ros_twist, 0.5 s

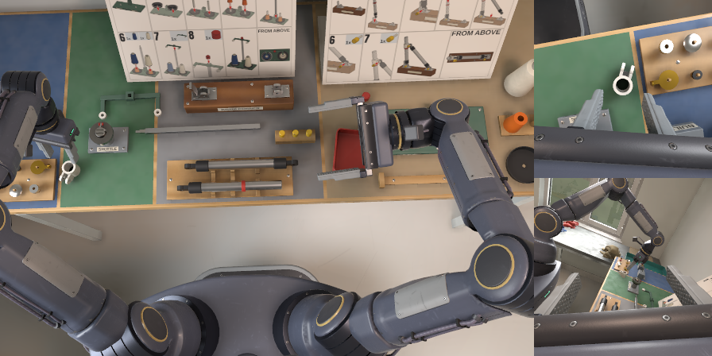R 389 -153 1143, -9 99 -7, 89 12 44, 110. L 460 404 905, -29 7 -96, 26 96 -1, 50. Base. Camera 124 -56 1989, 24 0 -97, -4 -100 -1

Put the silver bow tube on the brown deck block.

right_twist: {linear: {x: 0.000, y: 0.000, z: 0.000}, angular: {x: 0.00, y: 0.00, z: 0.00}}
right_gripper: {position: 0.110}
left_twist: {linear: {x: -0.011, y: 0.001, z: -0.051}, angular: {x: 0.00, y: -0.01, z: 0.00}}
left_gripper: {position: 0.050}
cmd_vel: {linear: {x: 0.000, y: 0.000}, angular: {z: 0.000}}
